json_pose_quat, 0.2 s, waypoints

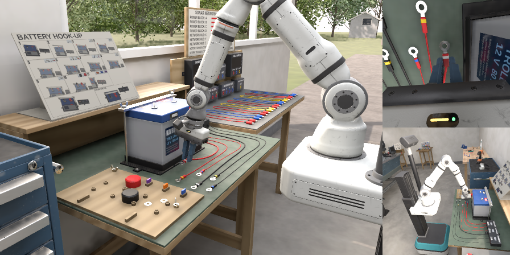R 521 102 47, 18 2 -98, 98 -2 18, 11. Base. Camera -48 1008 487, 50 -82 -30, -85 -52 1
{"arm": {"position": [0.521, 0.102, 0.047], "rotation": [0.056, 0.712, 0.697, 0.070], "gripper": 0.011}, "base": [0.000, 0.000, 0.000]}

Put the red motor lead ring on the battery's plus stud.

{"arm": {"position": [0.508, 0.103, 0.107], "rotation": [0.045, 0.766, 0.638, 0.069], "gripper": 0.000}}
